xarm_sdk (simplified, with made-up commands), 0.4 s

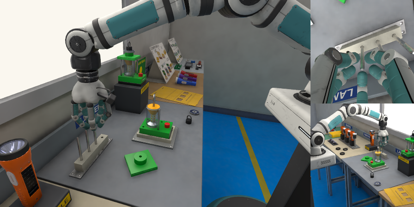R 758 112 120, 0 0 -100, 99 16 0, 23, tips 0 -20 147, 19 -6 147, 12 16 146, -11 16 147, -19 -6 146. Camera 492 548 428, 13 -89 -43, -98 -17 5
arm.set_servo_cartesian([758.0, 111.8, 120.4, 179.8, 0.2, 99.0])
arm.set_gripper_position(126)
arm.move_thumb(0.0, -19.9, 146.6)
arm.move_index(18.7, -5.9, 146.6)
arm.move_middle(11.7, 15.9, 146.3)
arm.move_ring(-11.3, 15.8, 146.7)
arm.move_little(-19.1, -5.9, 146.3)

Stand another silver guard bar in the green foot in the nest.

arm.set_servo_cartesian([758.0, 111.7, 121.0, 179.7, 0.2, 99.0])
arm.set_gripper_position(77)
arm.move_thumb(0.0, -14.8, 146.6)
arm.move_index(13.7, -4.9, 146.6)
arm.move_middle(8.7, 13.0, 146.3)
arm.move_ring(-8.3, 11.7, 146.7)
arm.move_little(-15.1, -4.9, 146.3)
